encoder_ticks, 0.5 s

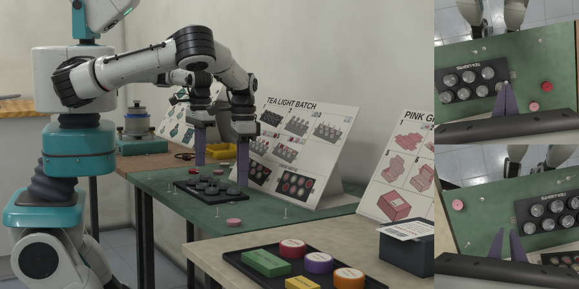R joints 110 31 -119 98 -74 70 -118, 471 -146 870, 0 1 -100, 3 100 1, 17. L joints 86 37 -89 114 -93 90 -88, 393 123 868, -1 0 -100, -26 97 1, 0. Torso joints 319. Base. Camera 146 -1644 1242, 17 97 -18, 99 -17 -1
3296,2396,693,3159,1200,2840,704,17,3031,2466,1036,3344,995,3077,1050,0,319,0,0,2048

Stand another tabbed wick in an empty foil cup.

3257,2467,686,2960,1215,2882,472,17,3030,2425,1035,3284,988,3072,1031,0,319,0,0,2048
